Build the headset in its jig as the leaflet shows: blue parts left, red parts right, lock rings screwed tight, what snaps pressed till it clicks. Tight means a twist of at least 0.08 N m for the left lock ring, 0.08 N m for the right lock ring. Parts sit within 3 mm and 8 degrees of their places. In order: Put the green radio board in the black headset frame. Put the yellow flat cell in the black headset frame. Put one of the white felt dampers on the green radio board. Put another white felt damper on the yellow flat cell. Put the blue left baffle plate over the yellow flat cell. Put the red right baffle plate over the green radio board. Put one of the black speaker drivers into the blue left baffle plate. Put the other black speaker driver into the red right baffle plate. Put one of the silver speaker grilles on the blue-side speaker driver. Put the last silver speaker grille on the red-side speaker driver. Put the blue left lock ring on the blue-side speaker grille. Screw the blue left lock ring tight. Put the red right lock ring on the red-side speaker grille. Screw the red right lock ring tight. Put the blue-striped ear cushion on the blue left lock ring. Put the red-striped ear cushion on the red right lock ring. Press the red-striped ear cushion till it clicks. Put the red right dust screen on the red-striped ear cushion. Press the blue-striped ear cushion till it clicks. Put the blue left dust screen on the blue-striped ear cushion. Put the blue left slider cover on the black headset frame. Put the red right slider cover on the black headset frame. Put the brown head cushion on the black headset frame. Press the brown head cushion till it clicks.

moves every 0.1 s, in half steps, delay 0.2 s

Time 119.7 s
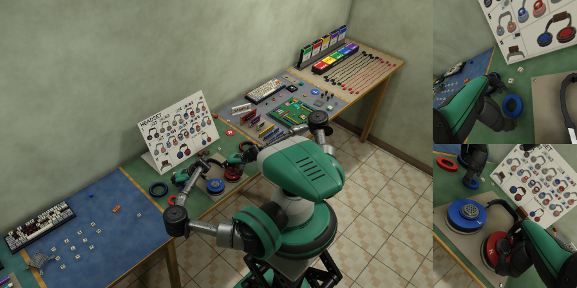C544 R518849556497600500416498554021t517521607i517571608m507544567r490542559l478541554e619778570 L457850537500600501595500469069t515494624i524411626m506409625r490460567l479461560e457793447

L498512500
L500504500
hold
Li500501500
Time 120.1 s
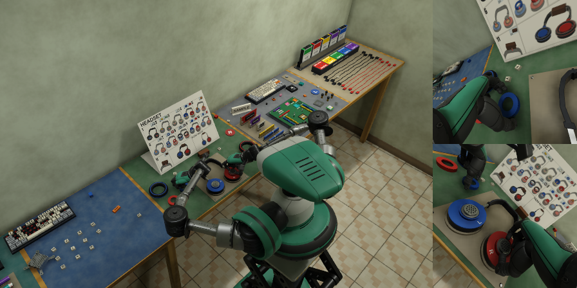C544 R518849556497600500416498554021t517521607i517571608m507544567r490542559l478541554e619778571 L457853537500600501595500469069t515495624i524411625m506411625r490460567l479461560e457794447

Ri501496498m500500501r500500501l501499501 Lt500497500i500504500m500503500
R500500502i501495498 L500502498t500494500i500506500m500505500
Rm499500500l501500500 L500504498498500500500i500506500m500505500
R501500504m500500499r500500499 Lt500495500i500506500m500505500
Lt500496500i500505500m500505500
Lt500496500i500505500m500505500
